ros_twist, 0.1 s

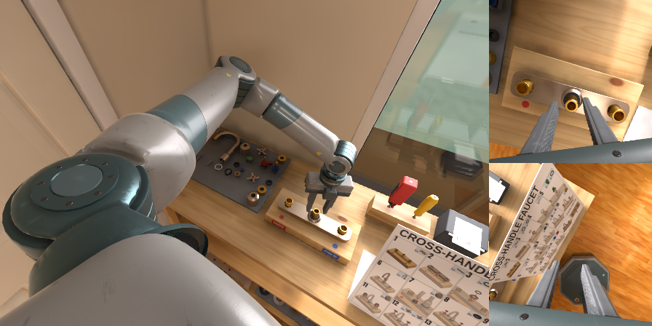R 463 -277 407, 0 0 -100, -82 -58 -1, 40. L 568 187 123, 0 0 -100, 64 -77 0, 45. Base. Head 47 48. Camera 110 57 815, 45 49 -75, 73 -68 0

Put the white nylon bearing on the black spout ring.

right_twist: {linear: {x: 0.000, y: 0.000, z: 0.000}, angular: {x: 0.00, y: 0.00, z: 0.00}}
right_gripper: {position: 0.040}
left_twist: {linear: {x: -0.029, y: 0.211, z: -0.012}, angular: {x: -0.01, y: -0.02, z: 0.08}}
left_gripper: {position: 0.045}
cmd_vel: {linear: {x: 0.000, y: 0.000}, angular: {z: 0.00}}
head: {pan: 0.00, tilt: 0.00}
